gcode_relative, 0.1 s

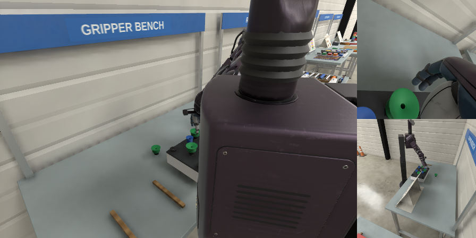R 204 -542 172, 0 0 -100, 36 -93 0, 56, tips 13 5 104, 20 73 105, 5 74 105, -8 34 55, -18 32 50. Base. Camera 101 228 635, 20 -86 -47, -98 -22 -3

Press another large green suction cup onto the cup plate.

G91 G1 X0.0 Y0.0 Z0.0 A0.0 B0.0 C0.0 S33.8
M100 (index) 0.0 -2.0 0.1
M100 (middle) 0.0 -2.0 0.1
